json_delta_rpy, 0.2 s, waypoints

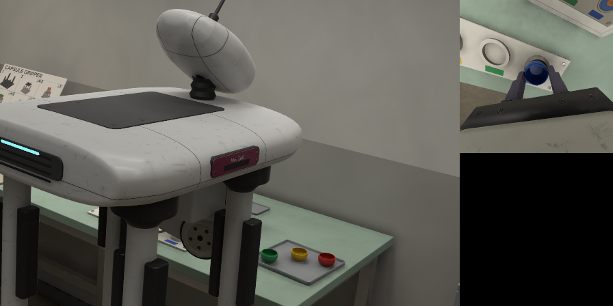R 540 314 902, -1 0 -100, 56 -83 0, 45. Base. Camera -848 -763 1610, 80 54 -26, 58 -81 10

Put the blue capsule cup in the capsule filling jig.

{"arm": {"position": {"x": 1.4, "y": -0.7, "z": -6.9}, "rotation": {"roll": 0.2, "pitch": 0.0, "yaw": 0.0}, "grip": 0.55}, "base": {"forward": 0.0, "left": 0.2, "turn_left": 0.0}}
